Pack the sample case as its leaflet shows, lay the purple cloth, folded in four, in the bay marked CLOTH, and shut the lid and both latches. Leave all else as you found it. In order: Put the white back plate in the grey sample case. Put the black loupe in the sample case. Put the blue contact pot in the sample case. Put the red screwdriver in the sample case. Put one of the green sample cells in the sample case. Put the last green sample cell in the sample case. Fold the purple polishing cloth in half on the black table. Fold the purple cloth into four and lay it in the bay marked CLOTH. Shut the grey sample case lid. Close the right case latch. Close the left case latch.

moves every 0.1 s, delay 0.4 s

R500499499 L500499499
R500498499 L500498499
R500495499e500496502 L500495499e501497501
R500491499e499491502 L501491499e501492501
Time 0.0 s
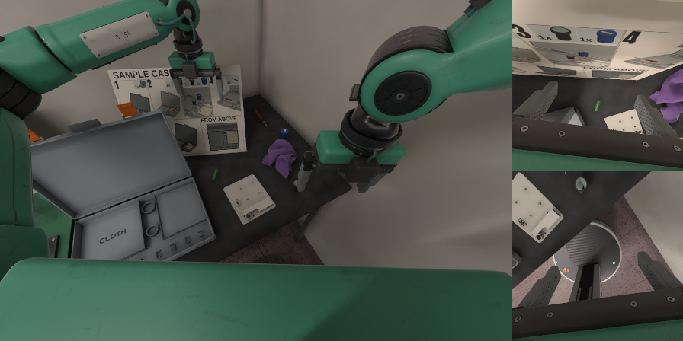C553 R535576298500600501600500497110e599466256 L456578380500600501600500497110e384537322

R500487499e499487503 L501486499e501487501
R501484499e499484503 L500483498e501484501
R501480499e500481502 L500479499e501481501
R500475499e502480501 L500475499e501479501
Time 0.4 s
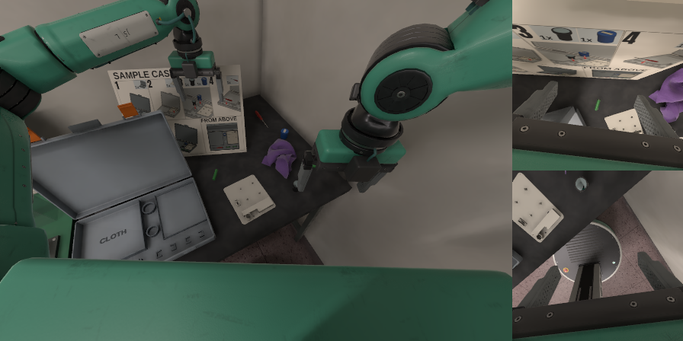C553 R535576298500600500600500497110e599467256 L456578380500600500600500497110e384538321

R500473498e503480500 L500473499e502478501
R500475499e502479501 L500474499e502478501
R500478499e499479502 L501477499e502479501
R500479499e499479503 L500479499e501480501
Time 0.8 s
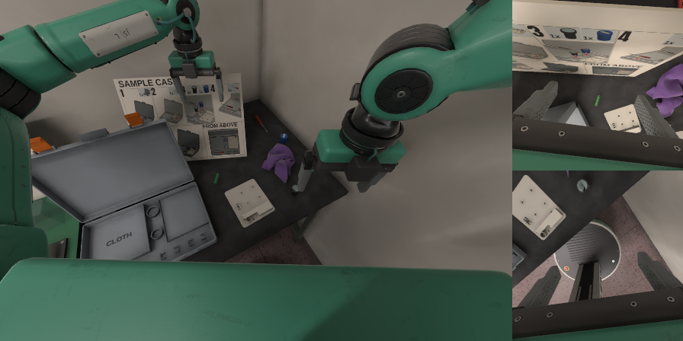C553 R535576298500600500600500497110e599468256 L456578380500600500600500497110e384538321

R500479499e499479503 L500479499e501480501
R500478499e500479503 L500478498e501480501
R500477499e500479502 L501476498e501478501
R501479499e500479502 L500478499e501480501
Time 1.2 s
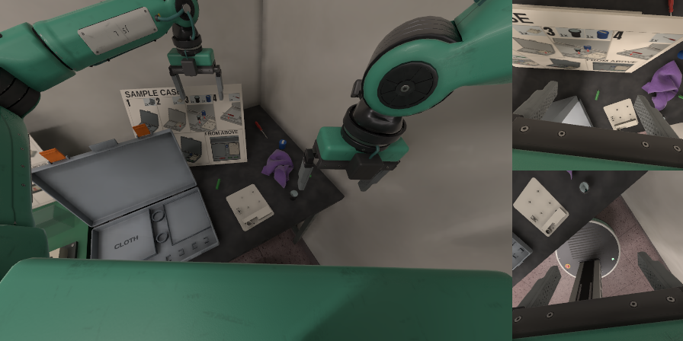C553 R535574298500600500600500497110e600468255 L456577380500600501600500497110e385537322

R501478499e500479502 L500478499e502480501
R500478499e499479503 L500478499e501479501
R500479499e499479503 L500478499e501479501
R500480499e499479503 L500479499e501480501
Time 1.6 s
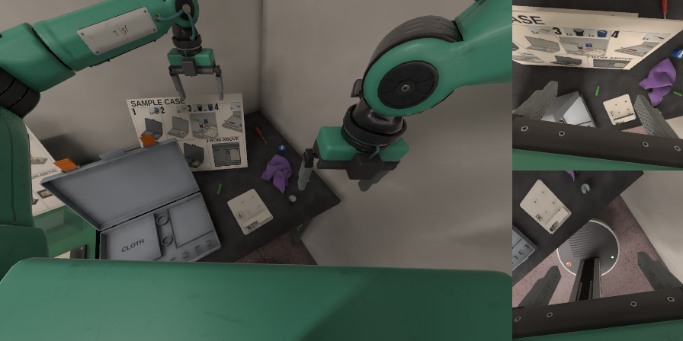C553 R535574298500600500600500497110e600468255 L456576380500600501600500497110e385537321

R500480499e499480503 L500480499e501481501
R500479498e499480503 L500480499e501481501
R500478498e500479502 L501478498e502480501
R500478499e500479503 L501477498e502479501
